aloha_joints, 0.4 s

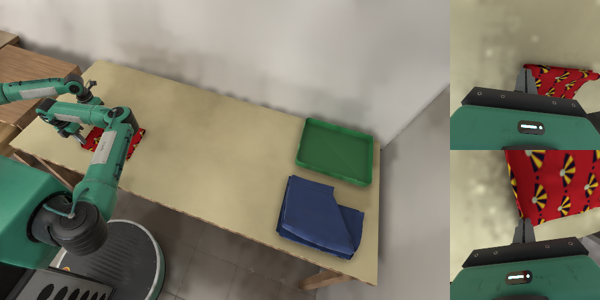R joints 81 -18 -102 74 -95 95 -88, 440 205 26, 0 -27 -96, 3 -96 27, 2. L joints 71 47 -82 97 85 -73 -131, 601 209 26, 1 -26 -97, 2 -96 26, 2. Torso joints 601. Base. Camera 27 -628 1006, 52 16 -84, 34 -94 4
[1.231, 0.821, -1.439, 1.693, 1.491, -1.273, -2.282, 0.02, 1.418, -0.319, -1.774, 1.292, -1.657, 1.650, -1.533, 0.02, 0.601, 0.000, 0.000, 0.000]

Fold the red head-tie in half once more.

[1.224, 0.827, -1.440, 1.690, 1.488, -1.267, -2.290, 0.00, 1.411, -0.330, -1.779, 1.273, -1.662, 1.643, -1.540, 0.01, 0.601, 0.000, 0.000, 0.000]
